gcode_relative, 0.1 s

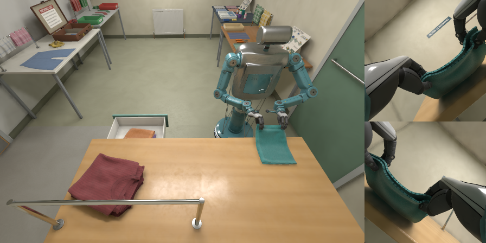R 540 -66 884, 81 13 -57, 56 8 82, 1, tips 16 40 123, 20 56 125, 4 56 124. L 539 93 884, 81 -12 -58, -57 9 -82, 1, tips 17 -40 123, 22 -57 125, 4 -55 124. Base. Camera 1349 -632 1793, -70 -1 -72, 0 100 -1

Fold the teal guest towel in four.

T1 G91 G1 X-0.4 Y-0.6 Z7.6 A-0.2 B1.5 C0.0 S0.0
T2 G91 G1 X0.4 Y0.2 Z7.8 A0.3 B1.3 C-0.1 S0.0
